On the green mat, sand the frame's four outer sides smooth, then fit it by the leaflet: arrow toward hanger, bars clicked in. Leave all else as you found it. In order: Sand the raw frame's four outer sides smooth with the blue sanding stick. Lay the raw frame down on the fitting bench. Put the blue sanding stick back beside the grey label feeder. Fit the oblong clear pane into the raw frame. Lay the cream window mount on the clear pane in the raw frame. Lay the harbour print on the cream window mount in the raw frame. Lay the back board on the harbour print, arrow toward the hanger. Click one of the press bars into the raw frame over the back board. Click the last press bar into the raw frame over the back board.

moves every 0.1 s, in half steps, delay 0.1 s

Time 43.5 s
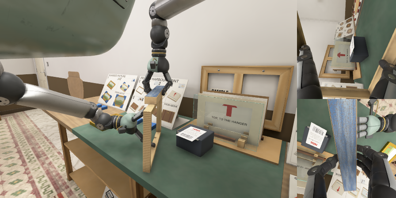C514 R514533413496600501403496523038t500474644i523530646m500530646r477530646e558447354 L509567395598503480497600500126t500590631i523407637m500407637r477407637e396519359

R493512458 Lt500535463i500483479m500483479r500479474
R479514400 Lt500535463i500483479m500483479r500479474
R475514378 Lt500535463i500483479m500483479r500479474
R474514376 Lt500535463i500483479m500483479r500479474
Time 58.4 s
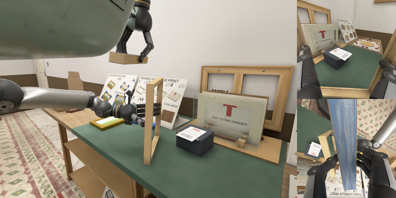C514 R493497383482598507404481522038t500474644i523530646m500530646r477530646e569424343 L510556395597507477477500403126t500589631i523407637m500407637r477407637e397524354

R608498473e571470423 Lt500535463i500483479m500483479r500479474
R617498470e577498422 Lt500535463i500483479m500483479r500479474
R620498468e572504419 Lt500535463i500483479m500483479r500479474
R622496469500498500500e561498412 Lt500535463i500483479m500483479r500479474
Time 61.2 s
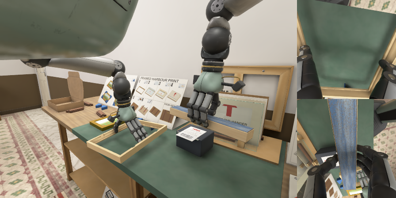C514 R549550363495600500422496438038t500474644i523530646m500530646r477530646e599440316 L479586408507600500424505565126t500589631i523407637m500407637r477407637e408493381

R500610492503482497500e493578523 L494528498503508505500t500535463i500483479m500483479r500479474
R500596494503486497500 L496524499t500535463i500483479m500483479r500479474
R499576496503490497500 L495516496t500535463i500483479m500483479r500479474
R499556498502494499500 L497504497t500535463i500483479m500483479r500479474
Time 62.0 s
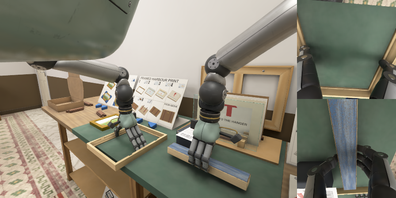C514 R550585361497600501432499427038t500474644i523530646m500530646r477530646e596464323 L478592408502600501428501569126t500590631i523407637m500407637r477407637e413495380

R498520499e497528495 Lt500535463i500483479m500483479r500479474
Rt500528489i500483496m500483496r500483496e499512498 Lt500530473i500483480m500483480r500483480
Rt500513496i500492498m500492498r500492498 Lt500513494i500493492m500493492r500493492
Rt500499500i500500501m500500501r500499500 L497502497t500507498i500496494m500496494r500496494
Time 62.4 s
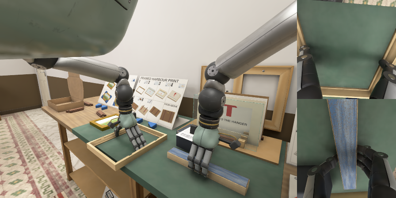C514 R550589361497600501432499427039t500473644i523530646m500530646r477530646e595469323 L478592408502600501428500569126t500590632i523407637m500407637r477407637e414494380

Ri500501500m500501500r500501500 Lt500505499i500497495m500497495r500497495
R498496499 Lt500504499
Rt500500499i500501500m500501500r500501500 Li500498497m500498497r500498497
Rt500499500i500502500m500502500r500502500 Li500498499
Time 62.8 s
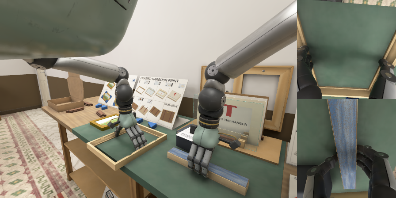C514 R550588361497600501432499427043t500471644i523532647m500532647r477532647e595469323 L478592408502600502428500569126t500591635i523407635m500407635r477407635e413494380

Rt500494500i500506500m500505500r500506500 Lt500491505i500505503m500505503r500505503
Rt500489501i500507500m500507500r500507500 Lt500484508i500509505m500509505r500509505
R499498498501500498500t500491501i500505500m500505500r500505500 Lt500488507i500507504m500507504r500507504
Ri500502500m500502500r500502500 L499504496t500493504i500503502m500503502r500503502
Lt500507496i500495497m500494497r500494497
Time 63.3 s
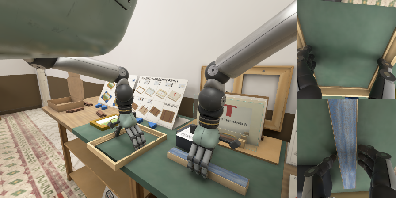C514 R550588361498600501432499427057t500463645i523538647m500538647r477538647e595469323 L478592408501600503428499569126t500587637i523414638m500414638r477414638e413494380

Lt500508495i500494496m500494496r500494496
Lt500508495
Lt500507495m500496497r500496497
Lt500507495i500495497m500494497r500494497
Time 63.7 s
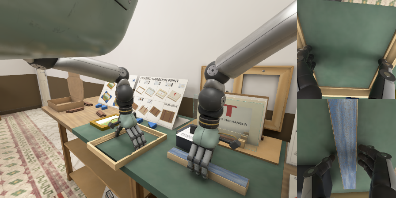C514 R550588361498600501432500427059t500461645i523538647m500538647r477538647e595469323 L478592408501600503428499569126t500590635i523412637m500412637r477412637e414494380

L498498499500500500500t500508494i500493496m500493496r500493496
Lt500507494i500493496
L499498498t500509493i500493495m500493495r500493495
Li500493495m500493495r500493495
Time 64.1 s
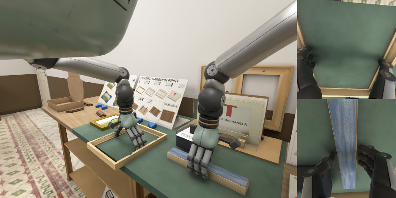C514 R550588361498600501432500427059t500461645i523538647m500538647r477538647e595469323 L478592408501600503428499569126t500590635i523411637m500411637r477411637e414494380

Lt500510493i500493495m500492495r500492495
Lt500511492i500492495m500492495r500492495
hold
R498496499 L499490498t500503498i500499500m500499500r500499500
R498494499 L496472499t500498503i500504504m500504504r500504504
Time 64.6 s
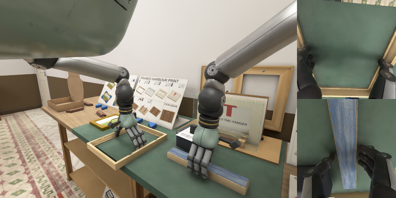C514 R550588361498600501432500427059t500461645i523538647m500538647r477538647e595469323 L478592408501600503428499569126t500590635i523410636m500410636r477410636e414494380

R499484498 L492450500501502498500t500494505i500508506m500505504r500505504
R499466498 L482432499500504500500t500496503i500505504m500506504r500506504e475452522
R499448502i500499500m500499500r500499500 L459430498500510500500t500494504i500506504m500506504r500506504e460430530
R504432507 L430436498500518500500t500487506i500505502m500506503r500506503e434420527
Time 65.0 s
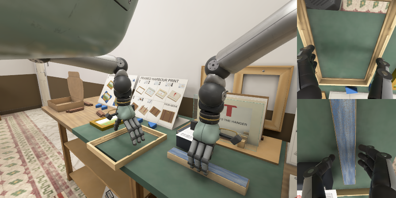C514 R550583361498600501432500426059t500461645i523538647m500538647r477538647e596467322 L475581408502600503430499571126t500586639i523416641m500415640r477415640e410489383

R513422520t500503500i500497500m500497500r500497500 L407448498498524501500t500498501i500502501m500501501r500501501e420420516
R524418538t500504500i500498500m500498500r500498500 L397454497498528501500m500501500r500501500e417422507
R537418552t500512498i500494499m500494499r500494499 L395458496498528499500
R545420561499500498500t500502500i500498500m500498500r500498500 L395460496498528499500
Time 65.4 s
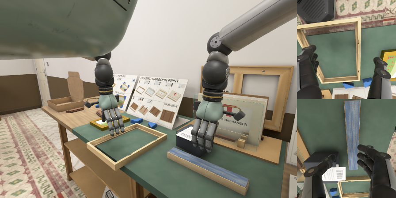C514 R554566367498600502432500427054t500463645i523536647m500536647r477536647e599458320 L455570408502600502444499583126t500582641i523419642m500419642r477419642e393471386

R547422562t500503500i500495500m500495500r500495500 L395460496498528501500r500499500
R546424563t500503501i500495500m500495500r500496500 L396458499499528502500m500499500r500499500
R548424564i500495500m500495500r500495500e484460520 L397458497499528502500i500499500r500499500
R550422565499502498500t500504500i500495500m500495500r500495500e478458527 L395458496499528502500t500501500m500499500e426466460
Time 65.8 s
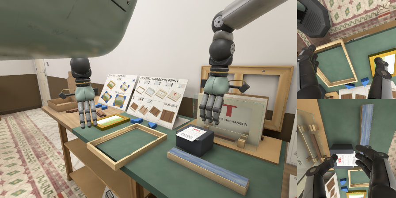C514 R565549381498600501432499427044t500469645i523530647m500530647r477531646e598449320 L433561407502600501463499593126t500583640i523418642m500418642r477418642e371463380

R548422564t500505500i500493500m500495500r500493500e475462530 L397458497499528502500e428466454
R548424564t500505500i500495500m500495500r500495500e469464535 L399458497500528500500
R547442560501500498500t500505500i500495500m500495500r500495500e463468539 L403462497498528501500
R547468560t500505500i500495500m500495500r500495500e459482546 L411466497498524501500e452476457
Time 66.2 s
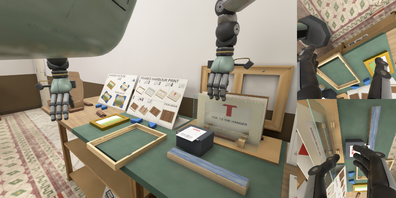C514 R575533396499600500431499428033t500474645i523524646m500524647r477524646e593440326 L410552407501600501484500599126t500584640i523417642m500418642r477418642e354457369

R541496552501500498500t500505500i500495500m500495500 L430472498499518502500e466474467
R528516531t500505500m500496500r500496500 L454480499499514502500e477484479
R514520515501500498500t500509498i500496499m500496499r500496499 L476488497500508500500e491494489
Rt500501500i500499500m500499500r500499500 L490492497
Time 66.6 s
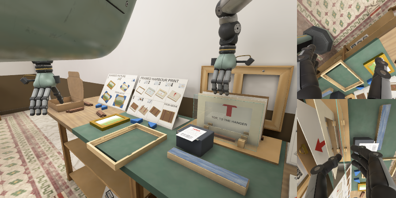C514 R583533405499600500431499428022t500479645i523519646m500519646r477519646e586439334 L396547407501600500497501600126t500584640i523417642m500418642r477418642e345452361

Rt500503499i500498500m500498500r500498500
Rt500498501i500500501m500500501r500500501 L499500496
hold
R502504499i500501500
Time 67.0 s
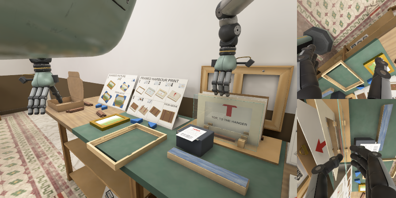C514 R583533405500600500431500428018t500481644i523518647m500518647r477518647e586440334 L396546406501600500498500600126t500584640i523417642m500418642r477418642e344452360

R509516498499500498500
R511526499499500496500t500501500i500499500m500499500r500499500
R507528498t500504499i500497499m500497499r500497499
R503528497t500501500i500499500m500498500r500498500
